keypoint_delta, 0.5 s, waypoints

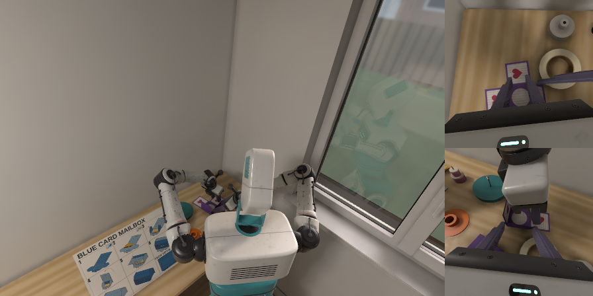R 64 1155 1057, -53 77 37, 57 0 82, 77. L 43 1171 1135, 21 93 30, 82 0 -57, 36. Base. Camera 1218, 4 57 82, 100 -7 0

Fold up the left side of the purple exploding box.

R506500489502501496490501493 L549480558481509479478509474 B500500500
